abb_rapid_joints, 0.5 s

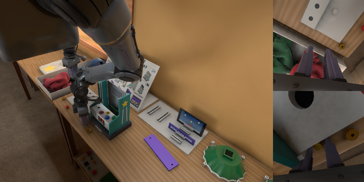R joints 41 -12 -119 68 -56 -38 13, 160 101 22, 0 0 -100, -38 -92 0, 28. L joints 69 70 -124 114 -41 -26 -127, 263 371 142, 0 0 -100, -95 -33 0, 25. Torso joints 710. Base. Camera -122 -534 728, 58 55 -60, 71 -70 6
T_ROB_R: MoveAbsJ [40.8,-11.9,-118.6,68.0,-55.9,-38.3,13.0], vmax, fine, tool0;
T_ROB_R: g_MoveTo 28.4;
T_ROB_L: MoveAbsJ [69.3,70.2,-123.8,113.8,-41.2,-25.6,-126.7], vmax, fine, tool0;
T_ROB_L: g_MoveTo 25.2;
Set_torso [709.9];
Set_base [0.0,0.0,0.0];

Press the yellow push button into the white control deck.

T_ROB_R: MoveAbsJ [40.9,-11.7,-118.7,68.2,-55.8,-38.4,13.0], vmax, fine, tool0;
T_ROB_R: g_MoveTo 0.4;
Set_base [0.0,0.1,0.0];
